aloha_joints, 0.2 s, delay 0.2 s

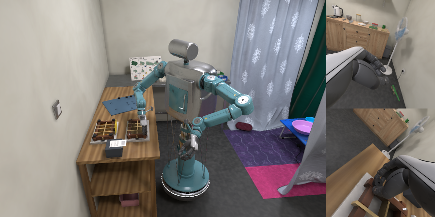R joints 37 41 -62 114 42 -56 7, 388 -89 64, 0 0 -100, 56 83 0, 17, tips 14 30 124, 25 62 125, 6 62 125. L joints 83 81 -109 122 0 -62 172, 506 423 222, 78 -26 -57, -31 -95 0, 13, tips 15 -33 124, 21 -61 125, 4 -61 125. Torso joints 368. Base. Camera 1194 1092 1020, -57 -68 -47, -76 65 -1
[1.457, 1.420, -1.910, 2.135, 0.004, -1.084, 3.005, 0.14, 0.015, -0.033, 0.124, 0.021, -0.061, 0.125, 0.004, -0.061, 0.125, 0.642, 0.713, -1.087, 1.993, 0.739, -0.972, 0.123, 0.18, 0.014, 0.030, 0.124, 0.025, 0.062, 0.125, 0.006, 0.062, 0.125, 0.368, 0.000, 0.000, 0.000]

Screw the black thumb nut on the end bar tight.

[1.457, 1.419, -1.910, 2.134, 0.004, -1.084, 3.006, 0.13, 0.015, -0.033, 0.124, 0.021, -0.061, 0.125, 0.004, -0.060, 0.125, 0.381, 0.441, -0.956, 2.092, -0.017, -1.500, 0.955, 0.02, 0.018, 0.051, 0.117, 0.022, 0.051, 0.122, 0.006, 0.052, 0.121, 0.368, 0.000, 0.000, 0.000]
